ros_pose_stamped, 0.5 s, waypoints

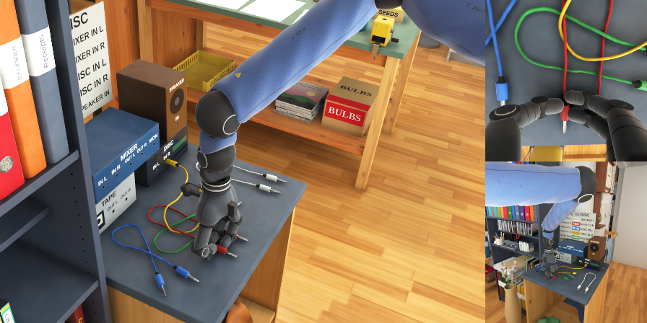R 747 -220 3, -3 0 -100, -8 -100 0, 3, tips 0 -16 158, 15 7 160, -15 13 160. Base. Camera 370 527 873, 32 -74 -60, -89 -44 7
pose: {position: {x: 0.7468, y: -0.2198, z: 0.0032}, orientation: {x: 0.999, y: -0.041, z: -0.014, w: 0.001}}
gripper: {position: 0.0029}
thumb: {thumb_x: 0.0000, thumb_y: -0.0155, thumb_z: 0.1580}
index: {index_x: 0.0152, index_y: 0.0068, index_z: 0.1600}
middle: {middle_x: -0.0152, middle_y: 0.0130, middle_z: 0.1600}
base: {forward: 0.0000, left: 0.0000, turn_left: 0.000}

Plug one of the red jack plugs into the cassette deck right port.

pose: {position: {x: 0.7492, y: -0.2196, z: 0.0200}, orientation: {x: 0.998, y: -0.061, z: -0.007, w: -0.002}}
gripper: {position: 0.0000}
thumb: {thumb_x: 0.0000, thumb_y: -0.0120, thumb_z: 0.1566}
index: {index_x: 0.0152, index_y: 0.0027, index_z: 0.1587}
middle: {middle_x: -0.0152, middle_y: 0.0085, middle_z: 0.1588}
base: {forward: 0.0001, left: 0.0001, turn_left: 0.001}
